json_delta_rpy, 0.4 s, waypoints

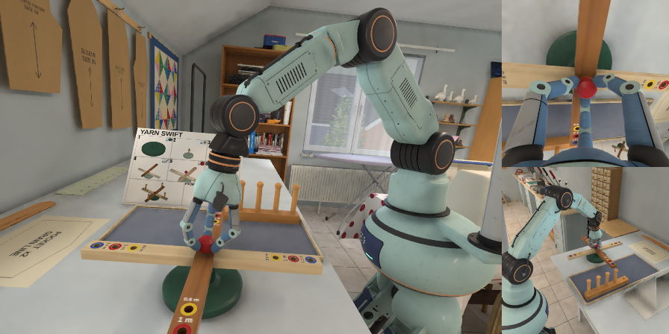R 522 303 956, 13 8 -99, 95 -29 11, 24, tips 0 -19 145, 18 11 145, -18 10 146. Base. Camera 422 728 1212, 6 -97 -22, -99 -8 8

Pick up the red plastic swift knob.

{"arm": {"position": {"x": 0.1, "y": -0.3, "z": -7.9}, "grip": 0.07, "thumb": {"thumb_x": 0.0, "thumb_y": 21.2, "thumb_z": -11.6}, "index": {"index_x": -25.6, "index_y": -13.4, "index_z": -15.0}, "middle": {"middle_x": 27.3, "middle_y": -16.6, "middle_z": -18.0}}, "base": {"forward": -0.1, "left": 0.0, "turn_left": 0.0}}
